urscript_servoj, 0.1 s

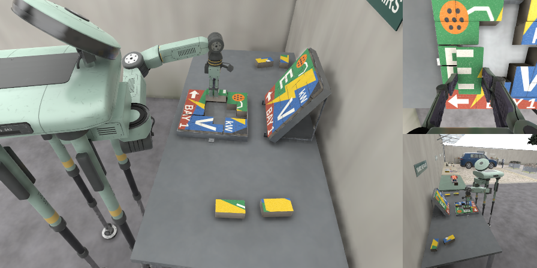R joints -96 103 77 97 75 101 11, 579 358 108, 0 0 -100, -26 -96 0, 51. Torso joints 570. Base. Camera 387 -690 858, 8 70 -71, 99 -13 -2
servoj([-1.6691, 1.8012, 1.3482, 1.6964, 1.3114, 1.7600, 0.1902])
rq_move(147)
set_torso([0.570])
set_base([0.000, 0.000, 0.0000])

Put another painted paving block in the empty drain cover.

servoj([-1.6716, 1.7948, 1.3529, 1.7073, 1.3207, 1.7485, 0.1851])
rq_move(164)
